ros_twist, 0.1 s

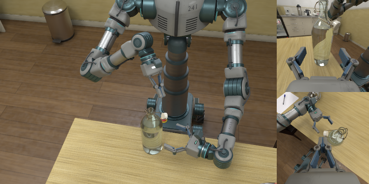R 434 -24 1039, 57 42 -71, 60 -80 1, 0. L 533 27 903, -34 -94 -6, -94 34 0, 96. Camera 1165 79 1896, -64 -17 -75, -19 98 -6

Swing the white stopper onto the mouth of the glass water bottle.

right_twist: {linear: {x: 0.006, y: -0.008, z: -0.145}, angular: {x: 0.00, y: 0.00, z: 0.00}}
right_gripper: {position: 0.000}
left_twist: {linear: {x: -0.035, y: -0.145, z: -0.038}, angular: {x: 0.00, y: 0.00, z: 0.00}}
left_gripper: {position: 0.096}
